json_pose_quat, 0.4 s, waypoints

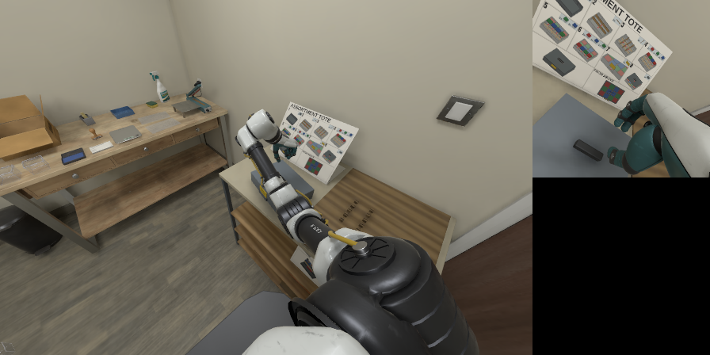R 478 -499 199, -1 -5 -100, -13 -99 5, 30, tips 15 24 124, 23 69 125, 7 69 125, -10 40 66, -22 39 60. Base. Head -40 43. Camera 62 -57 661, 55 -46 -69, -64 -77 1
{"arm": {"position": [0.478, -0.499, 0.199], "rotation": [0.023, 0.998, -0.065, -0.001], "gripper": 0.030, "thumb": [0.015, 0.024, 0.124], "index": [0.023, 0.069, 0.125], "middle": [0.007, 0.069, 0.125], "ring": [-0.010, 0.040, 0.066], "little": [-0.022, 0.039, 0.060]}, "base": [0.000, 0.000, 0.000], "head": [-0.690, 0.754]}

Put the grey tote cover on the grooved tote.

{"done": true}
